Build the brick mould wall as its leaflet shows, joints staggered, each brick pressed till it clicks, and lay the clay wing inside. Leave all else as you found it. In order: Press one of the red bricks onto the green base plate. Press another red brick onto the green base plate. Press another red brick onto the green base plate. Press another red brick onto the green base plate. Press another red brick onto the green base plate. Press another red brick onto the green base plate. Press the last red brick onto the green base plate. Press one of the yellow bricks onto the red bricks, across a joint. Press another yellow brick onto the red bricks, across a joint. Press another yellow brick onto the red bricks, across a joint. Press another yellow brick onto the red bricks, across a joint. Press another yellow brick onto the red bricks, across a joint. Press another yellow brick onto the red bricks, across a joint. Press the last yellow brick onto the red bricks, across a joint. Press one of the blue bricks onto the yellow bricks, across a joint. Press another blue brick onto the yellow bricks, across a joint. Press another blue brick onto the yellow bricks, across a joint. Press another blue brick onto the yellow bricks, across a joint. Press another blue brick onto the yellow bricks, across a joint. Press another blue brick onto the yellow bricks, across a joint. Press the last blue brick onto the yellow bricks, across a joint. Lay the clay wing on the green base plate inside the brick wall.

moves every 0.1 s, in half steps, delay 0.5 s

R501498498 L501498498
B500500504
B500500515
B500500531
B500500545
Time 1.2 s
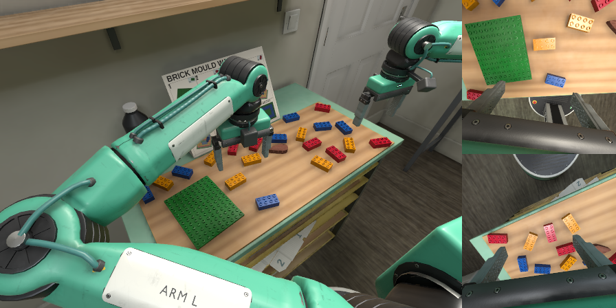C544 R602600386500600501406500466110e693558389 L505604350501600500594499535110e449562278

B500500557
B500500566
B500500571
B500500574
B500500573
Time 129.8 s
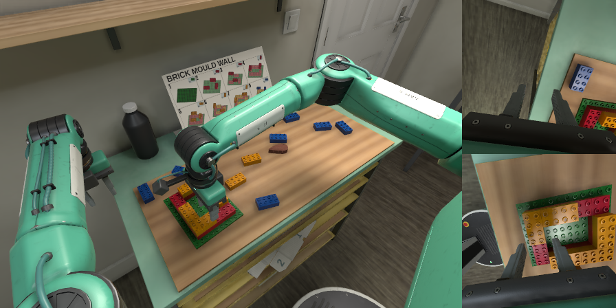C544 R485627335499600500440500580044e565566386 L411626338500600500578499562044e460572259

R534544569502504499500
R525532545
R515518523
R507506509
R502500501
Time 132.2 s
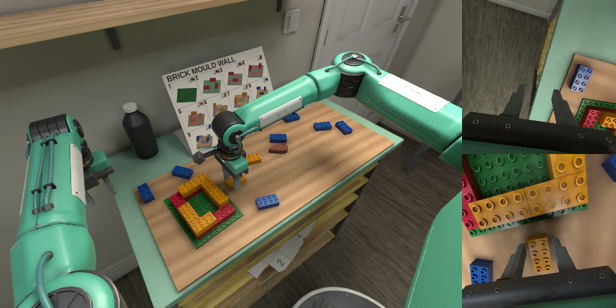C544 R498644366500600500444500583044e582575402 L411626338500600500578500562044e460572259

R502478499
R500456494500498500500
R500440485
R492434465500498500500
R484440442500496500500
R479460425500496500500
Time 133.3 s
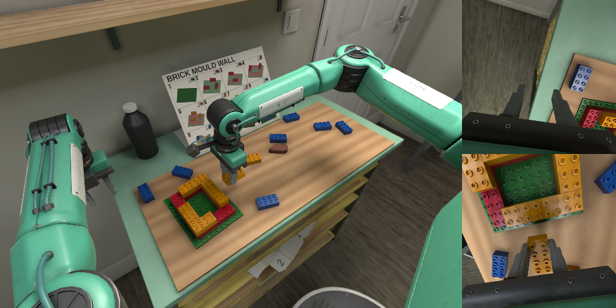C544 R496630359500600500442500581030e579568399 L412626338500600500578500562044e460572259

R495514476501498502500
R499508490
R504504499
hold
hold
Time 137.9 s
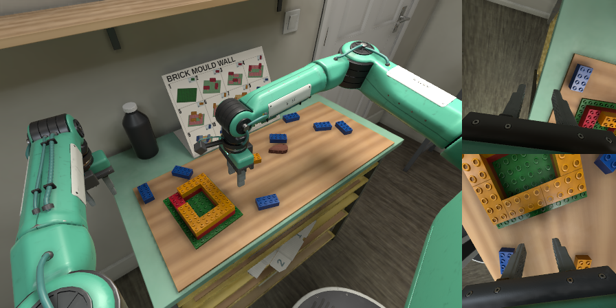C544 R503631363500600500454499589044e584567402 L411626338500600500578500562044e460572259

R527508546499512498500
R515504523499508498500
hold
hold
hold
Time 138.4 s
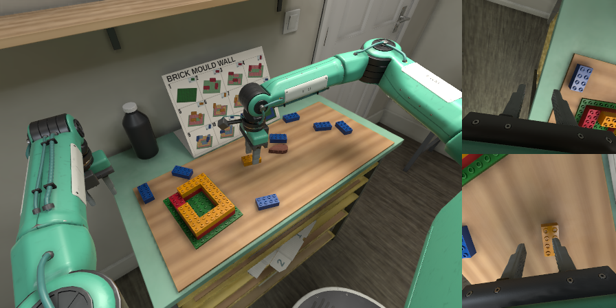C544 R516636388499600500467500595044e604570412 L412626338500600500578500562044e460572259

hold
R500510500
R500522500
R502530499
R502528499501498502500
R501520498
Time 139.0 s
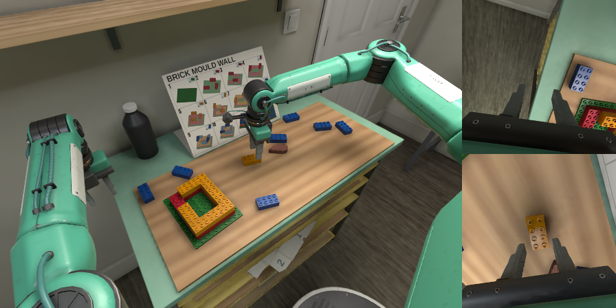C544 R519637393500600500472501596044e609571414 L411626338500600500578500562044e460572259

R501510498500500500476
R502504499
R502502499
hold
R502500499
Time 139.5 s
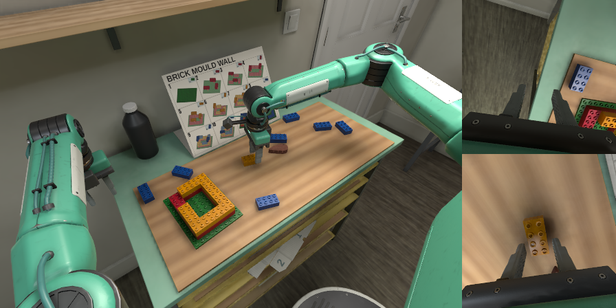C544 R519642393500600500472500596044e608574414 L411626339500600500578500562044e460572259

R501494498
R499486496502504499500
R486472487502514499500
R473460476500526500500
R456454460500534500500
R442454448500536500500e436472470
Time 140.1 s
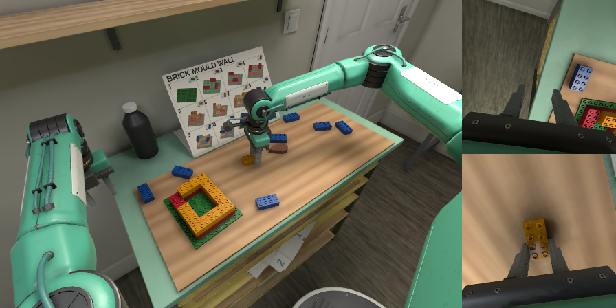C544 R519644393500600500472500596030e608575414 L411626338500600500578500562044e460572259

R433452440500536500500
R431456440501536502500
R432466442501536502500
R432478442500536500500
R432490442500536500500
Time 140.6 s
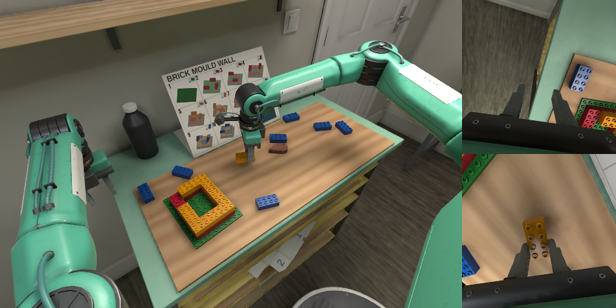C544 R510635385500600500494500600030e599569410 L412626339500600500578500563044e460572259

R432496442501536502500
R432498442501536502500
R434498442500536500500
R434500442500536500500
R434500442501536502500
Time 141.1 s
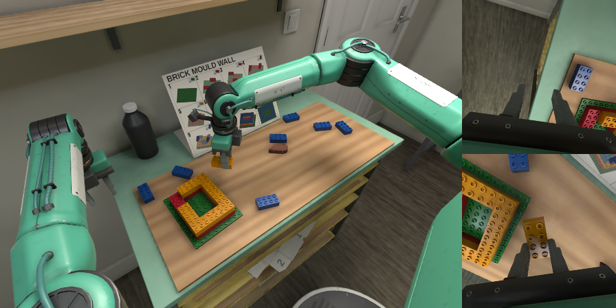C544 R493627371501600500524500597030e583565401 L411626338500600500578500562044e460572259

R434498444501536502500
R437500445501536502500
R450508456501534502500
R466514468501530502500
R484512486501520502500
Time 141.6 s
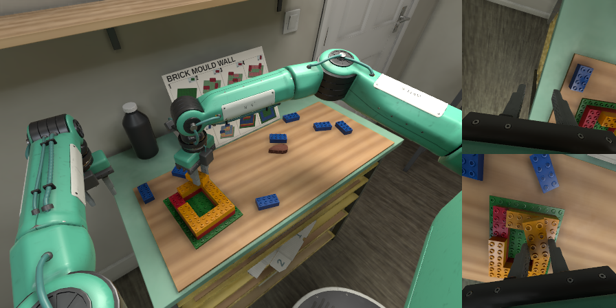C544 R475627356501600500555500584030e565566385 L411626338500600500578500562044e460572259

R495508495500510500500
hold
hold
hold
hold
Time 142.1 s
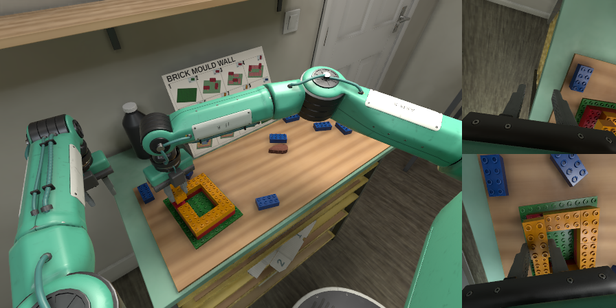C544 R461630345500600500577500564030e552569368 L411626338500600500578500562044e460572259

R504498501
hold
R506498500
R504496501
R504496501
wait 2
R502504499
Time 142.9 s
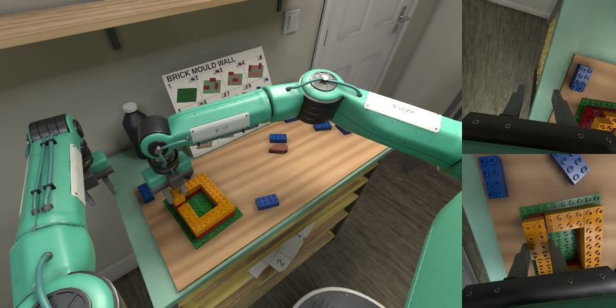C544 R461631344500600500578500562030e551570367 L411626338500600500578500562044e460572259

R502512499501502502500
R504518499
R506520500
R506518500
R506512500
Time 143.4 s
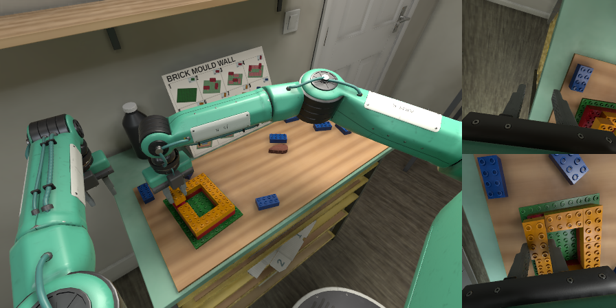C544 R461631345500600500578500562030e551570367 L411626338500600500578500562044e460572259

R504508499
R504512499
R504528499498500499500
R504544499495500497500
R506550498495500495500
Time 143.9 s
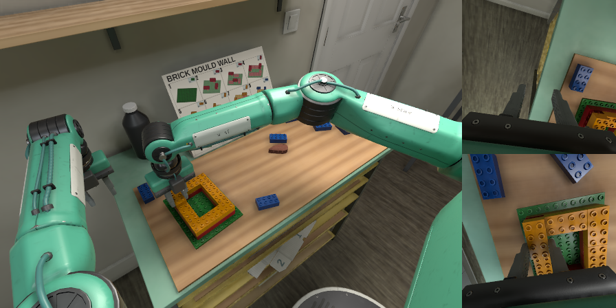C544 R461635344500600500579500561030e551572368 L411626338500600500578500562044e460572259

hold
R504524499499500496500
R504504501501500498500
R504500501
R504500501502500499500
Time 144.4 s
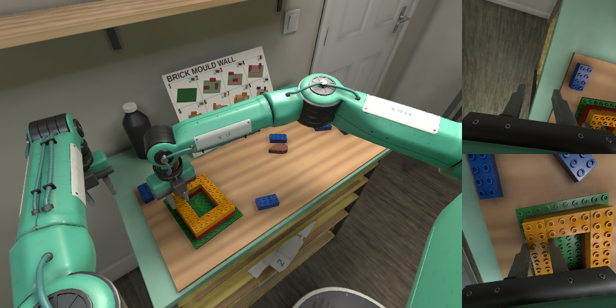C544 R461637344499600500579501561030e551574368 L412625338500600500578500562044e460572259

hold
hold
hold
hold
R504498499502500499514
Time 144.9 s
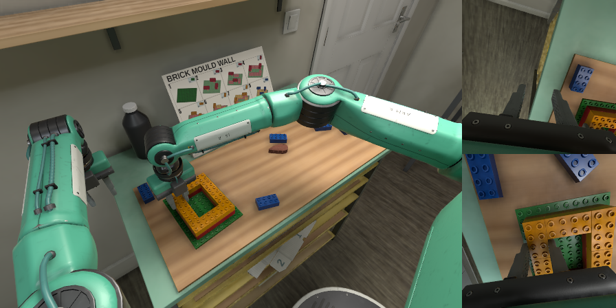C544 R461638344499600499579501561030e551573369 L411626339501600500578500562044e461573260

R504496499
hold
R504496501
R504490501
R504482501 L504498501
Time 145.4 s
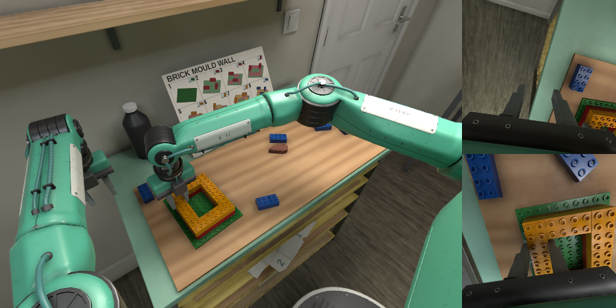C544 R461638344499600499579501561031e551573369 L411626338500600500578500562044e460572259

R504468501500498500500 L509500504501496502500
R507462504 L520502511501490502500
R519470516500492500500e510482512 L540508530500482500500
R537484529500484500500 L561514549500476500500
R558494552500480500500 L578518565500474500500e517506547
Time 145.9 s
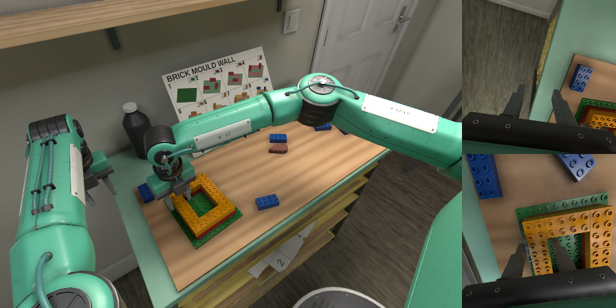C544 R461637344499600500579500561044e551573369 L411626338500600500578500562044e460572259

R575498566500478500500 L586520571500474500500e521508554
R583498574500478500500 L589520573500474500500e525512560
R585498576500478500500 L589522573500474500500e530512562
R587498573499478498500 L588522571500472500500
R587498573499478498500 L586522571500472500500
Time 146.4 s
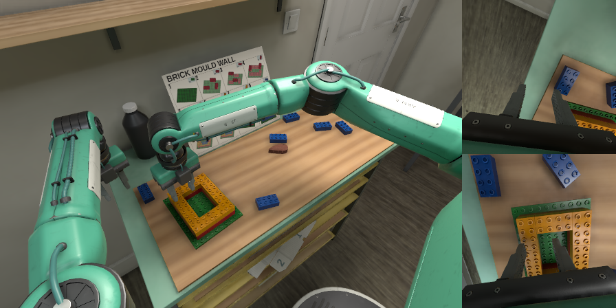C544 R466630349499600500574500568044e555568373 L420628346500600500568500573044e461573262

R585500574499478498500 L580522565500474500500
R585500576500478500500 L570518557500476500500
R585500574500478500500 L548510537502480499500e528508540
R585502574499478498500 L526504518502486499500
R582506573499478498500e585508538 L509500504502492499500
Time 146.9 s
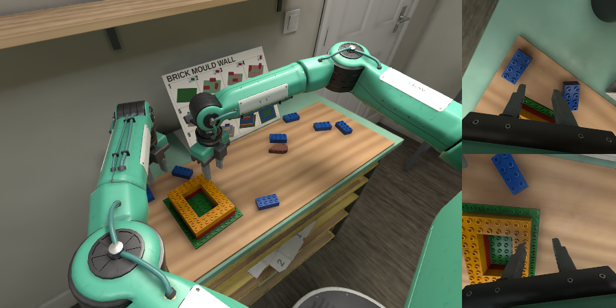C544 R489630370499600500557500582044e578565397 L445635368500600500546500589044e469575278

R581508573500478500500e582508533 L504500499
R583510574500478500500e583512529 L501498498500500500500
R585512574500480500500e582518525 L501498498
R584514572502480499500e584514520
R582512571502478499500
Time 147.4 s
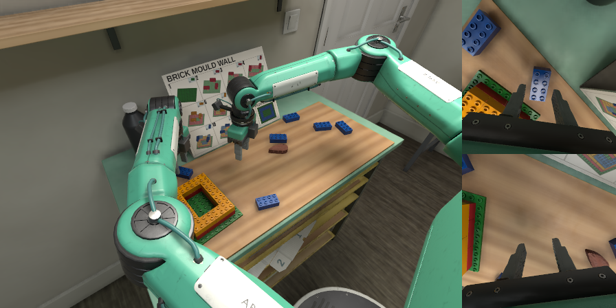C544 R509631388500600500541500591044e597566409 L455638377500600500532500595044e474576286

R575510566499478498500
R566510556499478498500
R544506538500484500500
R524502518502488499500
hold
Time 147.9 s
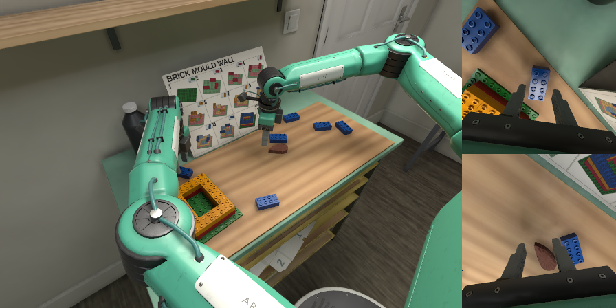C544 R533635410499600500520500598044e626569417 L455638377500600500531500595044e475576286

R502498499
R499498498500500500500
hold
hold
hold
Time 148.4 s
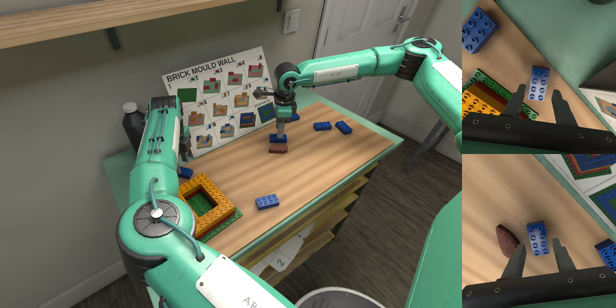C544 R543637419500600500507500600044e636572418 L455638377500600500532500595044e475576286

R499498496 L499498496
R496498495 L498498494
R496498495 L498498494
hold
hold
L501500496
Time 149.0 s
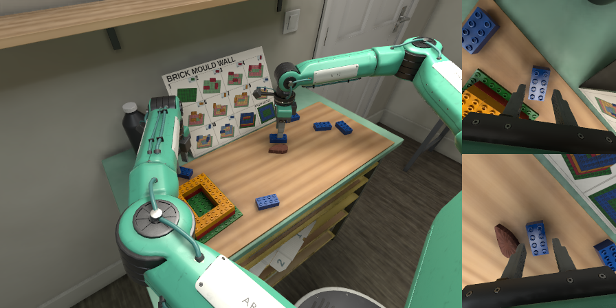C544 R543637420500600500507500600044e636572418 L455638377500600500532500595044e475576286

L499510498500498500500
L499522498
L499530498500498500500
L499530498
L501520498
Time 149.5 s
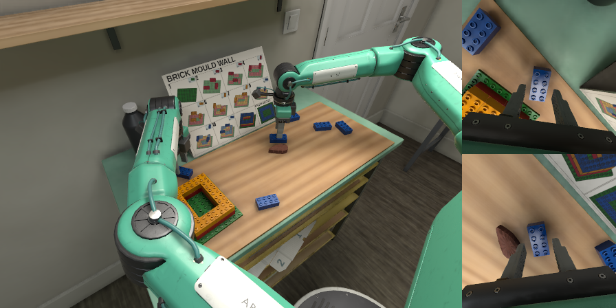C544 R543637419500600500507500600044e635572418 L455638377500600500532500595044e474576286

L501510496501500502476
hold
L501500496
L501500498
L501498498
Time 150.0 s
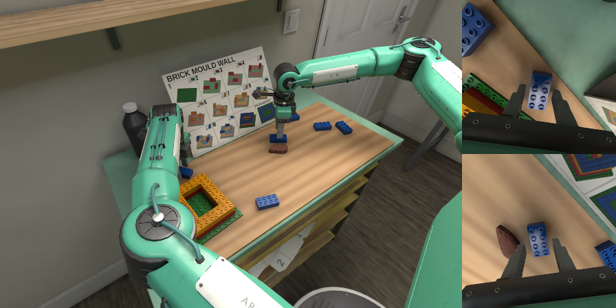C544 R543637419500600500507500600044e635572418 L455645377500600500530500595044e475580287

L501490498
L501478496
L502456491502504499500
L505438482500510500500e495470489
L513430459500516500500e479456462
L522432436499522498500
L527452418499524498500
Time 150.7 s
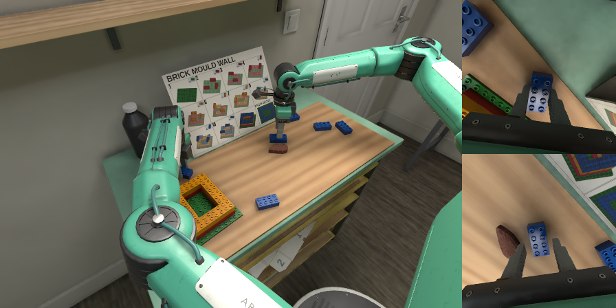C544 R543637419500600500507500600044e635572418 L455645377499600500530501595030e474580286

L529474411499526498500
L531490408499526498500e463490419
L530496407498526499500e469488419
L532498406498526501500
L532500406500524500500
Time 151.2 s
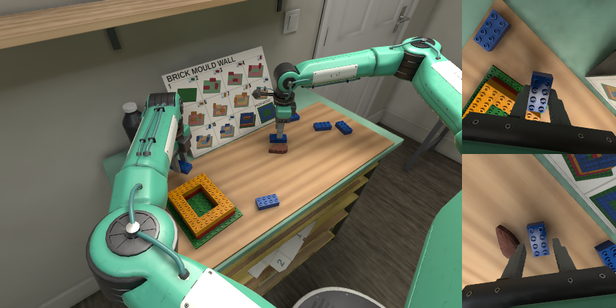C544 R543637419500600500507500600044e635572418 L457631370499600500540500591030e469571277

L531504408499524498500
L528508413499526498500
L524516429498524499500
R501498498 L519520449498522499500e493506460
L511518472500514500500e497504482
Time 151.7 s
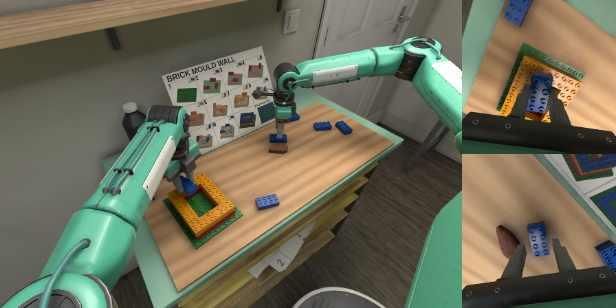C544 R543637419500600500507500600044e635572418 L466627345499600500562500578030e459567250

L503508489500506500500
L501504496
hold
hold
hold
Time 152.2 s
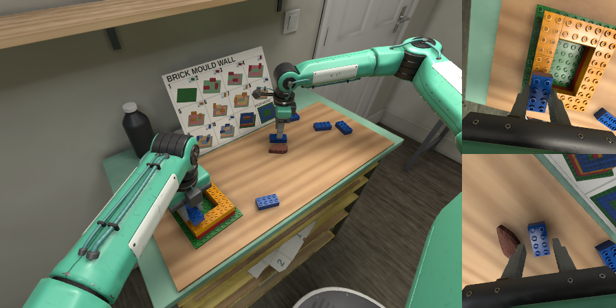C544 R543637419500600500507500600044e635572418 L472630328500600500576500565030e456568237

hold
L502498499
hold
L502498499
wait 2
L499502498
R501500498 L497506497501502502500
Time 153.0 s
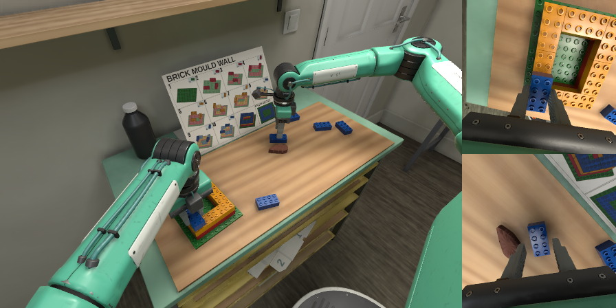C544 R543637419500600500507500600044e635572418 L473632327500600500578500563030e456569236

R501510498 L497508497
R501522498 L499510498
R502528499500498500500 L502522499
R502528499 L502536499
R500522500 L502540499
R498514501500500500476
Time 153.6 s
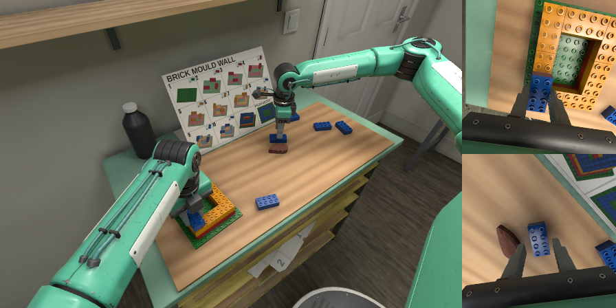C544 R543638419500600500507500600044e635572418 L472633327499600500578501562030e456569236

L501520498499500498500
R498502501 L501504498
L501502498
hold
hold
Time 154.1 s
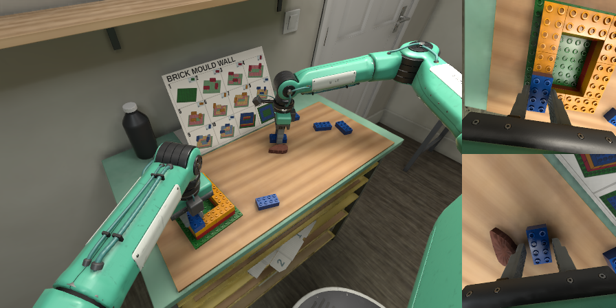C544 R543644419500600500506500600043e635575418 L472634327499600501578501562030e455570237

L502500499499500498514
L502498499
hold
R501500498 L501496498
R501492498 L501490498
R501480498500502500500 L502478499
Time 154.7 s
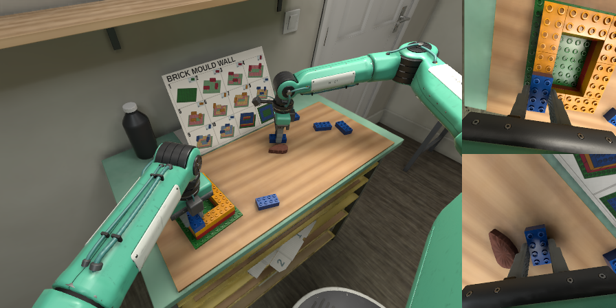C544 R543644419500600500506500600030e635575418 L472634327499600501578501562030e455571236

R496456493500506500500e489478497 L496460501
R487438483500510500500 L488446508
R469428463500518500500 L467448522500502500500e506478523
R449434444500524500500 L446462536500504500500e508484535
R433454430500526500500 L429482549500504500500e508494545
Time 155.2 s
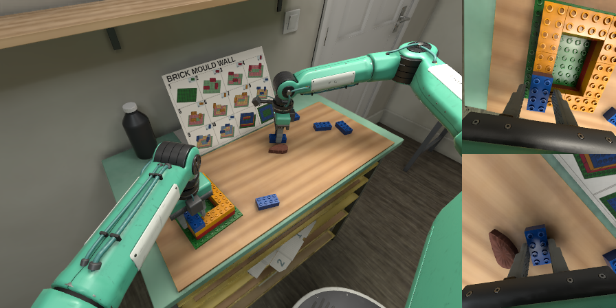C544 R543644419500600500506500600030e635575418 L472634327500600500578500562044e455570236

R426476421499526498500 L422500555500504500500
R423488418500528500500 L418518556500504500500
R423496418500528500500 L418532556501504502500
R423498416500528500500 L418544556501504502500
R424498415500528500500e407490466 L419550558501504502500e520536580
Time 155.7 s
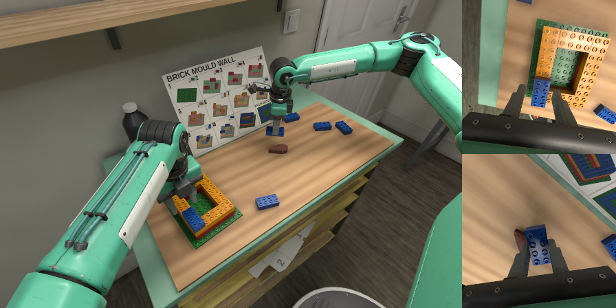C544 R537629412499600500519500598030e629567417 L466622332500600500579500561044e457566239

R425498417501528502500e410488461 L425550552502504501500e523536581
R426498419501526502500 L436544545502504501500e527536575
R425498417500526500500 L457532531e524528558
R423498418500528500500 L478518517501502502500
R426500419501528502500 L493506504
